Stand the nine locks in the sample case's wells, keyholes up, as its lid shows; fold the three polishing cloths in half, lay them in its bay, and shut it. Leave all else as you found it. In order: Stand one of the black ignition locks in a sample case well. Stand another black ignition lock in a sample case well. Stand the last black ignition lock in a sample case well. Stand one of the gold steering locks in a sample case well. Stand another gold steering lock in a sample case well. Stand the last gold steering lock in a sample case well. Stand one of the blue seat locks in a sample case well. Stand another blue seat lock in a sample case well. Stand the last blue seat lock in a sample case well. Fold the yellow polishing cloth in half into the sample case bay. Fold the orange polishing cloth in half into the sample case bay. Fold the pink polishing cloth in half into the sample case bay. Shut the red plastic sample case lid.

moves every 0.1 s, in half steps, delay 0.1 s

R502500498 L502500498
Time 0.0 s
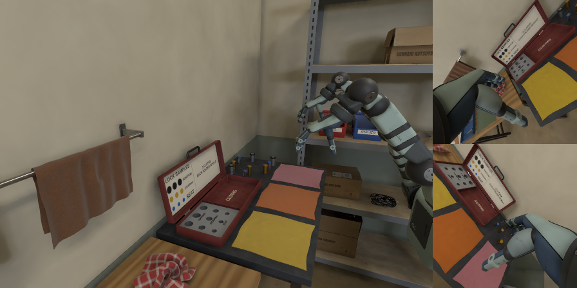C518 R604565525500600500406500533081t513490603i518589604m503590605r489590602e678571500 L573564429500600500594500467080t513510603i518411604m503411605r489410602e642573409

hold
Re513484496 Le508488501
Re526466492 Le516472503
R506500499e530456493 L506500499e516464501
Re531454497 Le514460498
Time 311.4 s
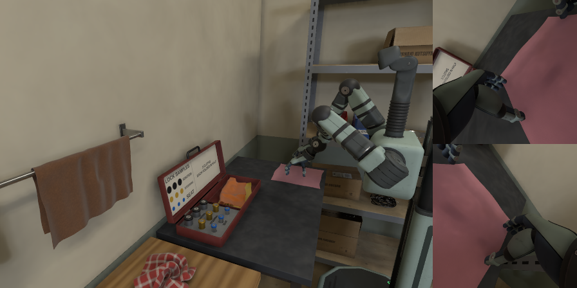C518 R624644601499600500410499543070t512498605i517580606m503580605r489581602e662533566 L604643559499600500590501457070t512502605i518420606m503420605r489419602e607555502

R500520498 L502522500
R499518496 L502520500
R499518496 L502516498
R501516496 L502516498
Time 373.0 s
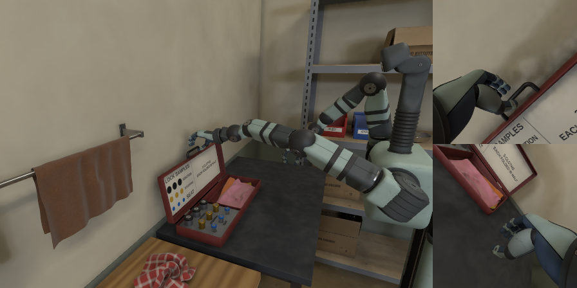C518 R589619539500600500409500542030t513518604i518561605m503561605r490561602e647523494 L477587515444579526572561467024t512479605i517442605m504442605r490442602e568563440

L491512503
L491510503
L495508503
L498504502
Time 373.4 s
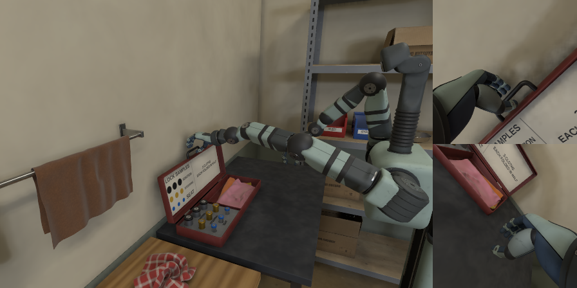C518 R589619539500600500409500542030t513518604i518561605m503561605r490561602e647523494 L475590516445579526572561467024t512479605i517442605m504442605r490442602e568567443

L500504498
hold
hold
L503498496
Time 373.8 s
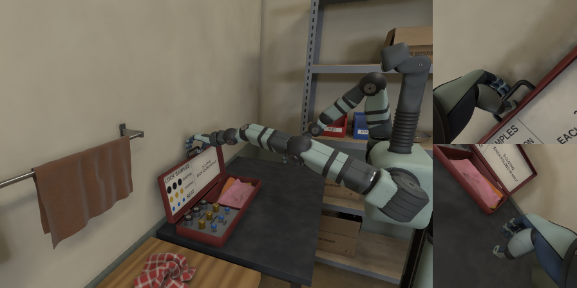C518 R589619539500600500409500542030t513518604i518561605m503561605r490561602e647523494 L474591516444579526572561467024t512479605i517442605m504442605r490442602e568569445

hold
Lt500498500i500502500m500501500r500502500
Lt500495500i500505500m500505500r500505500
Li500505500
Lt500495500i500505500m500505500r500505500
Lt500495500i500506500m500505500r500505500
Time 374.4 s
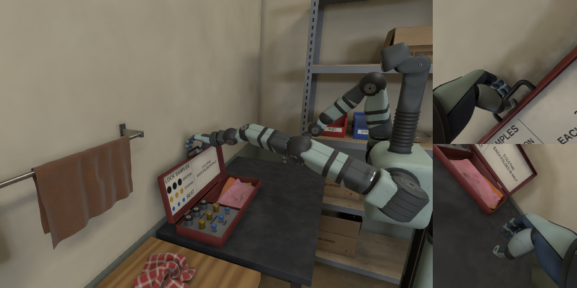C518 R589619539500600500409500542030t513518604i518561605m503561605r490561602e647523494 L474591516444579526572561467017t513475605i517446605m504445605r490445602e568569445

Lt500495500i500505500m500505500r500505500
Lt500495500i500506500m500505500r500505500
Lt500495500i500506500m500505500r500505500
Lt500500499i500506500m500505500r500503500
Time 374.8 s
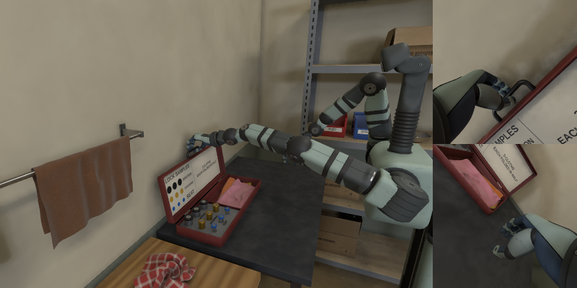C518 R589619539500600500409500542030t513518604i518561605m503561605r490561602e647523494 L474591516444579526572561467007t513471605i517452606m504451605r490451602e568569445

Li500502499m500503500r500500499
Lt501492498i500505498m500501499r500502499
Lt501485496i500507497
Lt502481494i500508496m500502498
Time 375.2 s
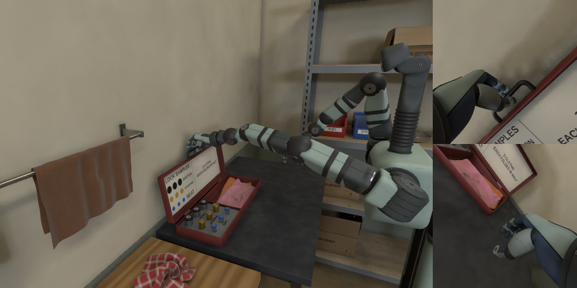C518 R589619539500600500409500542030t513518604i518561605m503561605r490561602e647523494 L474591516444579526572561467004t513472605i517455606m504454606r489452602e568569445

Li499507496
Li499508496r500502499
Lt501484494
Lm500503499r501503499
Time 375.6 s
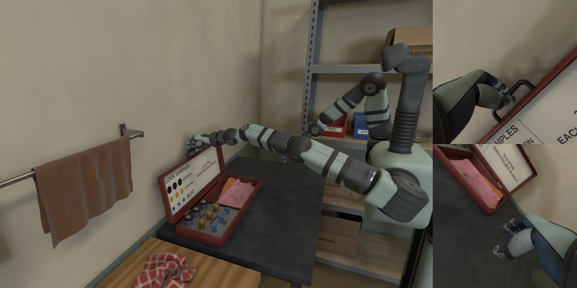C518 R589619539500600500409500542030t513518604i518561605m503561605r490561602e647523494 L474592516445579526572561467001t513468604i518455606m504454605r489452602e568569445

hold
hold
L505492497
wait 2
L509492495
L514492492
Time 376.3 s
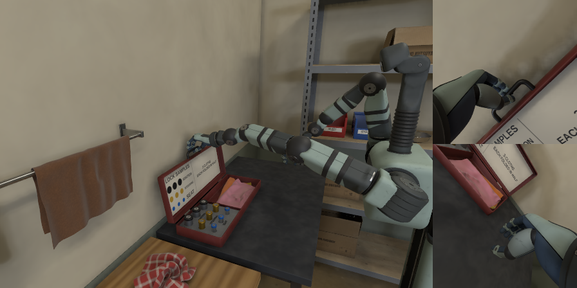C518 R589619539500600500409500542030t513518604i518561605m503561605r490561602e647523493 L474592516445579526572561467001t513468604i518456605m503454605r490453602e568569445

L520492489
L525492486
L531492485
L536494482e494472462
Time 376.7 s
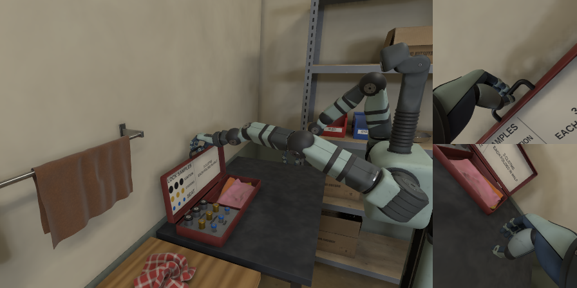C518 R589619539500600500409500542030t513518604i518561605m503561605r490561602e647523493 L478591515444579526572562467001t513468604i518456605m503454605r490453602e567563440

L542494479e495470459
L549496476500500500500t502486495r500504498e501466460
L557498473
L562500470500500500500
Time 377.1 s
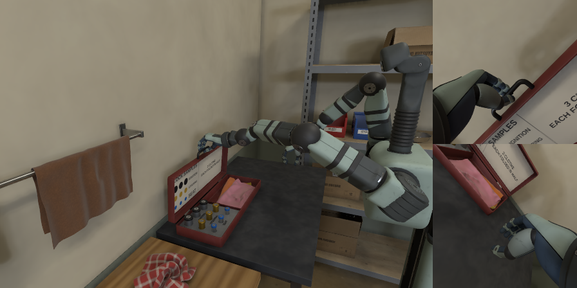C518 R589619539500600500409500542030t513518604i518561605m503561605r490561602e647523494 L487590510444578526571562467000t513468604i518456605m503455605r490453602e567555430

L562506470
L562510470500500500500
L564514470
L562518472500500500500
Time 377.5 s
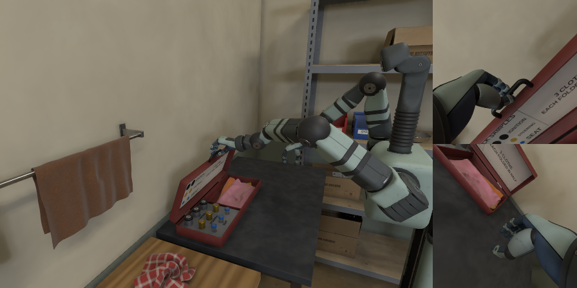C518 R589619539500600500409500542030t513518604i518561605m503561605r490561602e647523494 L500593504444578527571562467000t513468604i518456605m503455604r489454602e569548422

L562522472
L559524474
L557528475t501486495i499506498m500501499r500502499
L557532475500500502500
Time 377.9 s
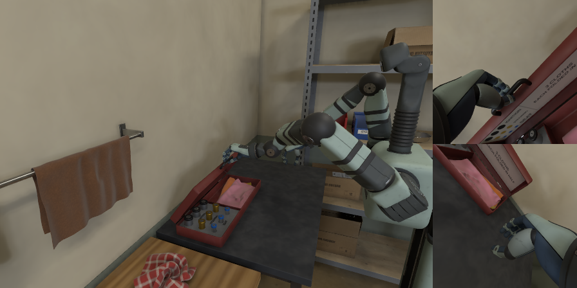C518 R589620539500600500409500542030t513518604i518561605m503561605r490561602e647523494 L512599498443578527571563467000t513468604i518457605m503456604r489454601e570545418

L555534477
L550538478e493514515
L546540480
R504498499 L544542481500500500500
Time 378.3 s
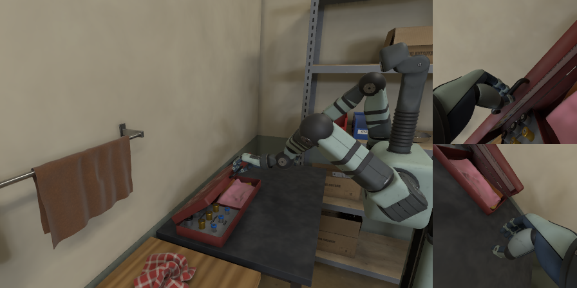C518 R589620539500600500409500542030t513518604i518561605m503561605r490561602e647523493 L522609493443577527570563467000t513468605i517456605m503455604r489454601e569546419

L539542484
L535540488e506514546
L530540489e517508554
L528540489500500500500e524510559
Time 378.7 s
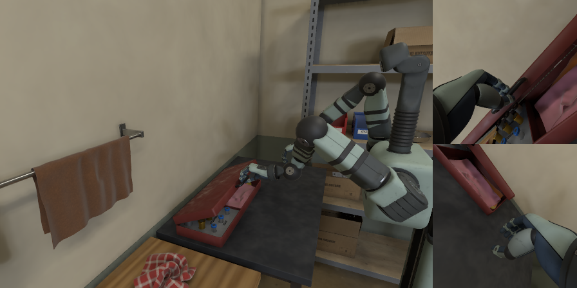C518 R589619539500600500409500542030t513518604i518561605m503561605r490561602e647523494 L529619490442577527570564467001t513468605i517456605m503455604r489453601e569549426

L526538490e525512557
L522536492e525514555
L519534493500498500500e527516557
L517532493e527520555
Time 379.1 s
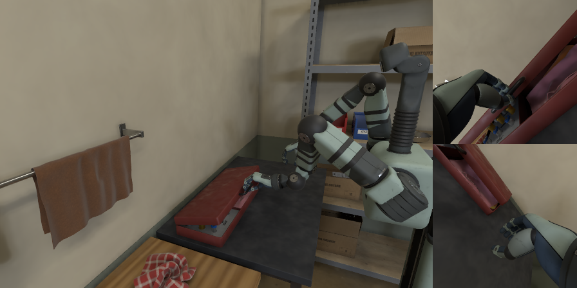C518 R589620539500600500409500542030t513518604i518561605m503561605r490561602e647523494 L532628489442577528569564467000t513468604i517455606m503454604r489453602e574551438

L515528494500500500500e525520545
L513526496e516522535
L513524496t500487495r501503499
L511522496
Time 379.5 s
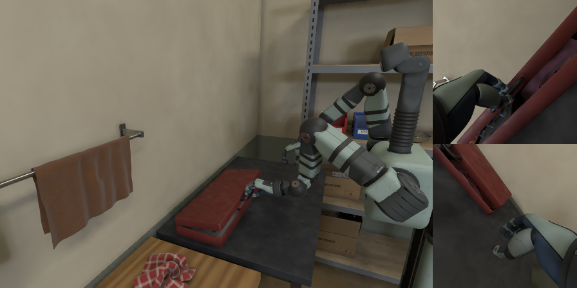C518 R589619540500600500409500542030t513518604i518561605m503561605r490561602e647523494 L534634488442577528569564468000t512467604i517455606m503454604r489453602e579555448

L511520496
L509516495t501489496i500509496
L509512497
L509510497
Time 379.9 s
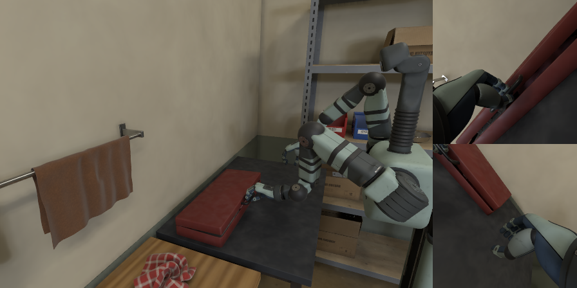C518 R589620540500600500409500542030t513518604i518561605m503561605r490561602e647523494 L534638488442577528569564468000t512466604i518455605m503455604r490453602e579559452

L507508497
L507504497
L507502497
hold
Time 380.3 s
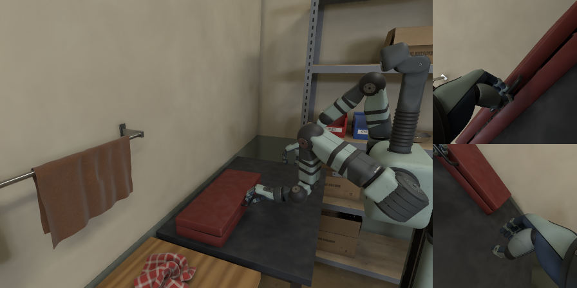C518 R589620540500600500409500542030t513518604i518561605m503561605r490561602e647523494 L534640488442577528570564468000t512465604i518455605m503455604r490453602e579561453

Lt502490496r500504498
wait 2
L507498497
L505496497497498495500
L505500497495498491500
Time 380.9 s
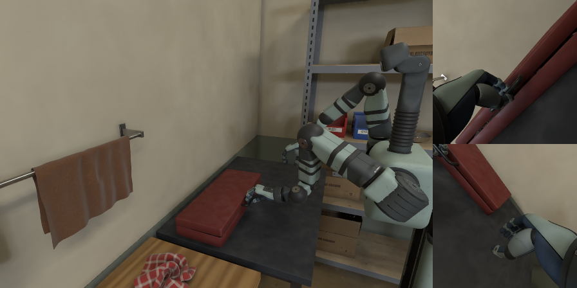C518 R589620540500600500409500542030t513518604i518561605m503561605r490561602e647523494 L534640488443577528570564467000t512465604i518455605m503455604r489454601e579562453

L505504497494500489500
L505508497492500488500
L505506497494500489500
L505506497495500491500
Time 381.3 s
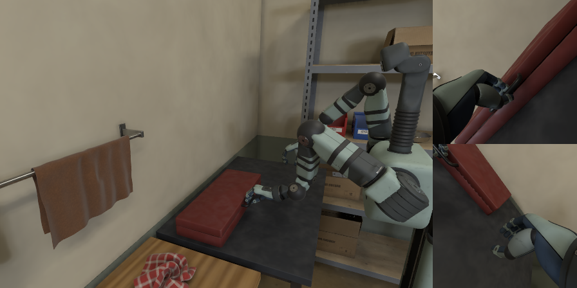C518 R589620540500600500409500542030t513518604i518561605m503561605r490561602e647523494 L534641488449582524575557465000t512465603i518456605m503456604r489454601e577557448

L507504497495500493500
L505504497497500493500
L505504497497500495500t502492497i499510496
hold
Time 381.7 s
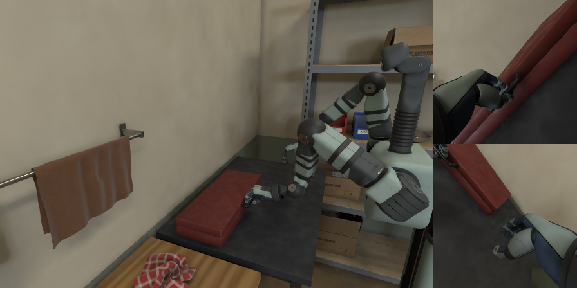C518 R589620540500600500409500542030t513518604i518561605m503561605r490561602e647523494 L535642488453585523577553464000t512464603i518456605m503456604r489454601e576555444

hold
L505500497t501495498i499507497
L507496497t500498499i499502499r500501500
L507496497t499500500i500499500m500499500r500499500
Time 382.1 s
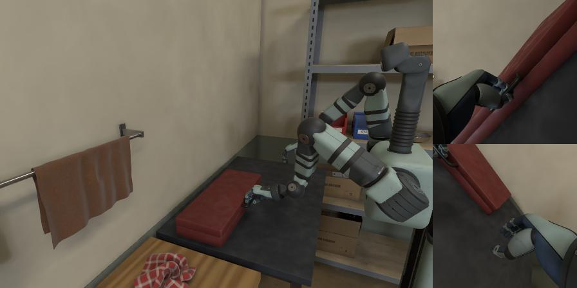C518 R589620540500600500409500542030t513518604i518561605m503561605r490561602e647523494 L535642488453585522577552463000t513464603i519456605m503456604r489454601e576554444

Lt500501500
L505498497m500498500r500499499
Lt500501500i500500499r500499499
Lt500503500i500498499m500497500r500498499
Lt500508500i500492499m500492500r500494500
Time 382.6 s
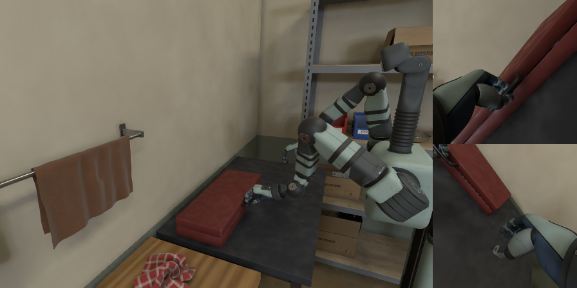C518 R589619539500600500409500542030t513518604i518561605m503561605r490561602e647523494 L535641487453586522577552463000t512465603i519453606m503454604r489452601e576554443

Lt500509501i500491500m500489501r500492500
Lt500508501i499493500r501492501
Li499498501m500495502r501497501
Lm500495502r500500501
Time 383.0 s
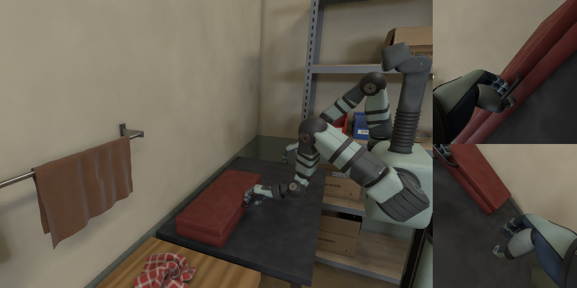C518 R589619539500600500409500542030t513518604i518561605m503561605r490561602e647523494 L535641487453586522577552463015t512473604i519445605m503447604r489444601e576554444

Lt500502500m500495502r500502500
hold
Lm500494502
L500496498
L502492498m500494502
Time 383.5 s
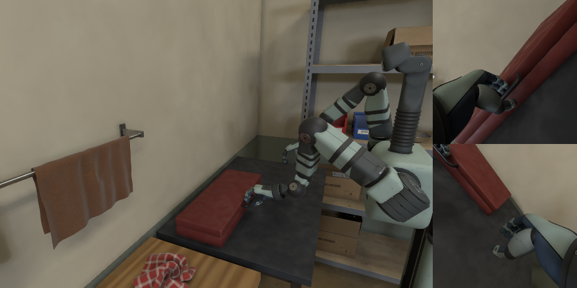C518 R589619539500600500409500542030t513518604i518561605m503561605r490561602e647523494 L536641487453586522577552463018t512476604i518445606m504446605r490444602e576554444

L507484495m500494501
L511478494
L515472493m499500500
L518468491m500503499
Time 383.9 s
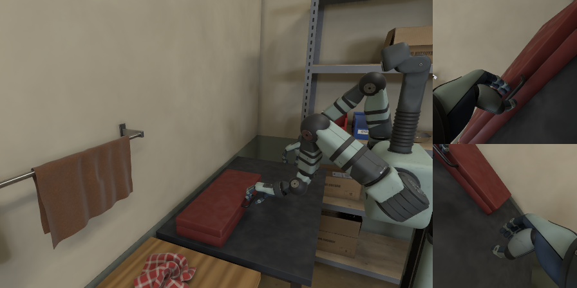C518 R589620540500600500409500542030t513518604i518561605m503561605r490561602e647523494 L537638486453586522577552463021t512477604i518445606m503440606r490444602e577551443

L518470491m500504499
L515474493
L511482494
L507490497
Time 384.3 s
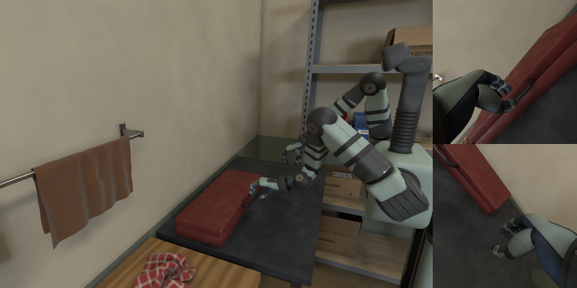C518 R589619539500600500409500542030t513518604i518561605m503561605r490561602e647523494 L540632485453586522577552463019t512477604i518445606m503444605r490444602e581546440

L504496499
L502498498
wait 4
L500500500
L500504500
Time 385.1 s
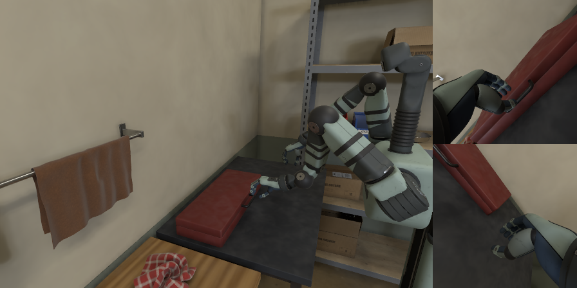C518 R589619539500600500409500542030t513518604i518561605m503561605r490561602e647523494 L541631485453586522577552463019t512477604i518445606m503444605r490444602e582545440

hold
hold
Rt500499500 Lt500501500i500499499r500499500
R502498498t500496500i500504500m500503500r500504500 L502494498t500504500i500496499m500496500r500496500
